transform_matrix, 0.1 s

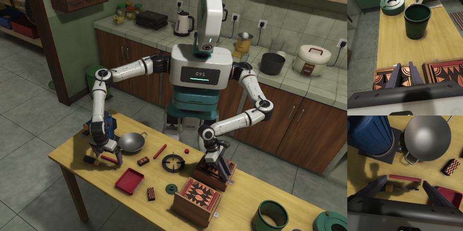R 466 -436 38, -17 5 -98, 29 96 0, 128. L 548 171 102, 25 52 -82, 90 -44 0, 29. Base. Camera 1266 -99 1056, -76 -1 -65, -8 99 7
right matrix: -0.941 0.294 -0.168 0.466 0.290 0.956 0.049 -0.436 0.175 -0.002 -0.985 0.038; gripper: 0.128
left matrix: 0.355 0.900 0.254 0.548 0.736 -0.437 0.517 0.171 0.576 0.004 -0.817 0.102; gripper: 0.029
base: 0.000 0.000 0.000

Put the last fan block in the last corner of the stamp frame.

right matrix: -0.941 0.293 -0.167 0.466 0.289 0.956 0.049 -0.436 0.174 -0.003 -0.985 0.035
left matrix: 0.360 0.900 0.248 0.541 0.735 -0.437 0.519 0.174 0.575 -0.005 -0.818 0.101; gripper: 0.000
